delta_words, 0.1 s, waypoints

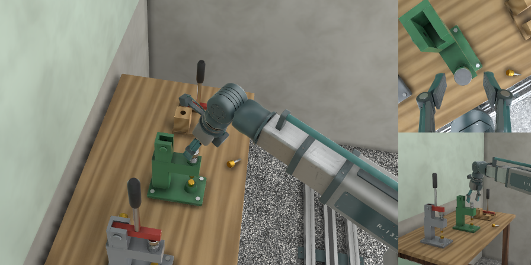R 48 918 753, -25 95 20, 63 0 78, 56. Camera 1127, 4 75 66, 100 -6 0

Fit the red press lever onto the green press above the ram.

R right 9 up 34 away 62 cw 20
